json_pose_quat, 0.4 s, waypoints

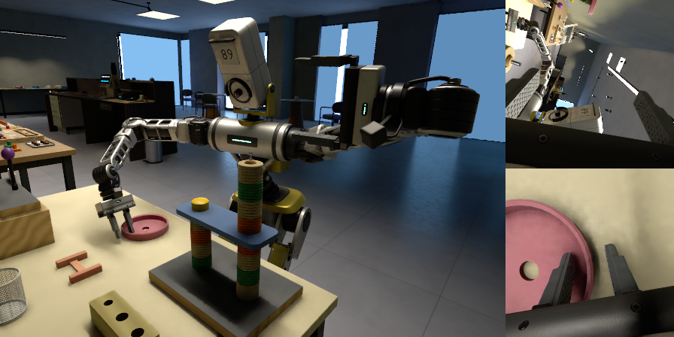R 366 -301 24, 5 42 -90, 99 -12 0, 36. L 480 343 499, -1 -100 2, 14 2 99, 110. Base. Camera 972 534 533, -83 -47 -28, -50 87 2
{"right": {"position": [0.366, -0.301, 0.024], "rotation": [0.145, -0.731, -0.647, -0.164], "gripper": 0.036}, "left": {"position": [0.480, 0.343, 0.499], "rotation": [0.712, 0.699, 0.045, -0.052], "gripper": 0.110}, "base": [0.000, 0.000, 0.000]}

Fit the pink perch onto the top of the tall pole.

{"right": {"gripper": 0.000}, "left": {"position": [0.479, 0.343, 0.499]}}
